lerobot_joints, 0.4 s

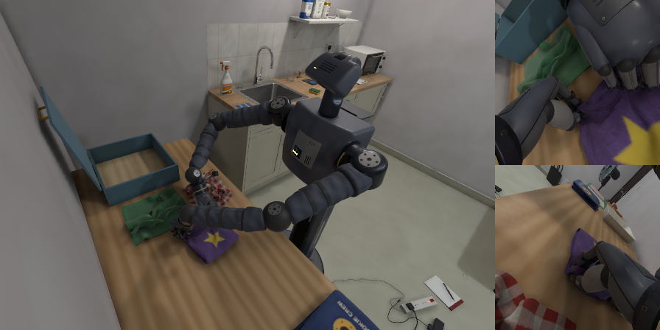R joints 58 48 -88 90 117 -48 -80, 449 -130 820, -1 16 -99, -14 98 16, 3, tips 15 39 124, 22 57 126, 4 57 125, -13 53 123, -27 52 109. L joints 69 -6 -93 40 96 -51 -43, 579 -110 819, -2 15 -99, -14 98 16, 2, tips 15 -34 124, 21 -50 126, 4 -52 126, -13 -47 122, -28 -49 109. Torso joints 741. Base. Camera 743 496 1690, -46 -64 -62, -85 53 9
{"right_j1.pos": 57.9, "right_j2.pos": 47.7, "right_j3.pos": -88.2, "right_j4.pos": 89.9, "right_j5.pos": 117.5, "right_j6.pos": -47.6, "right_j7.pos": -80.2, "right_grip.pos": 3, "right_thumb_x.pos": 15.0, "right_thumb_y.pos": 39.4, "right_thumb_z.pos": 123.6, "right_index_x.pos": 22.3, "right_index_y.pos": 56.8, "right_index_z.pos": 126.1, "right_middle_x.pos": 4.0, "right_middle_y.pos": 57.4, "right_middle_z.pos": 125.0, "right_ring_x.pos": -13.3, "right_ring_y.pos": 53.0, "right_ring_z.pos": 122.6, "right_little_x.pos": -27.4, "right_little_y.pos": 52.2, "right_little_z.pos": 109.1, "left_j1.pos": 68.5, "left_j2.pos": -6.0, "left_j3.pos": -93.0, "left_j4.pos": 39.5, "left_j5.pos": 96.3, "left_j6.pos": -51.3, "left_j7.pos": -43.5, "left_grip.pos": 2, "left_thumb_x.pos": 14.7, "left_thumb_y.pos": -34.2, "left_thumb_z.pos": 123.9, "left_index_x.pos": 21.1, "left_index_y.pos": -50.4, "left_index_z.pos": 125.7, "left_middle_x.pos": 4.3, "left_middle_y.pos": -51.6, "left_middle_z.pos": 126.0, "left_ring_x.pos": -12.8, "left_ring_y.pos": -47.3, "left_ring_z.pos": 122.0, "left_little_x.pos": -28.1, "left_little_y.pos": -48.7, "left_little_z.pos": 108.8, "t1.pos": 741.0, "forward.pos": 0.0, "left.pos": 0.0, "turn_left.pos": 0.0}

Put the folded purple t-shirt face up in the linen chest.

{"right_j1.pos": 58.0, "right_j2.pos": 47.6, "right_j3.pos": -88.4, "right_j4.pos": 89.7, "right_j5.pos": 117.3, "right_j6.pos": -47.9, "right_j7.pos": -79.9, "right_grip.pos": 0, "right_thumb_x.pos": 21.4, "right_thumb_y.pos": 78.8, "right_thumb_z.pos": 100.0, "right_index_x.pos": 18.9, "right_index_y.pos": 31.3, "right_index_z.pos": 113.8, "right_middle_x.pos": 4.7, "right_middle_y.pos": 44.6, "right_middle_z.pos": 119.0, "right_ring_x.pos": -11.9, "right_ring_y.pos": 45.5, "right_ring_z.pos": 118.5, "right_little_x.pos": -27.3, "right_little_y.pos": 51.9, "right_little_z.pos": 109.1, "left_j1.pos": 68.6, "left_j2.pos": -5.9, "left_j3.pos": -92.9, "left_j4.pos": 39.5, "left_j5.pos": 96.4, "left_j6.pos": -51.4, "left_j7.pos": -43.6, "left_grip.pos": 0, "left_thumb_x.pos": 20.8, "left_thumb_y.pos": -76.9, "left_thumb_z.pos": 99.8, "left_index_x.pos": 18.1, "left_index_y.pos": -24.2, "left_index_z.pos": 111.6, "left_middle_x.pos": 5.1, "left_middle_y.pos": -36.5, "left_middle_z.pos": 117.9, "left_ring_x.pos": -12.8, "left_ring_y.pos": -48.0, "left_ring_z.pos": 121.9, "left_little_x.pos": -28.0, "left_little_y.pos": -48.6, "left_little_z.pos": 108.7, "t1.pos": 740.6, "forward.pos": 0.0, "left.pos": 0.0, "turn_left.pos": 0.0}
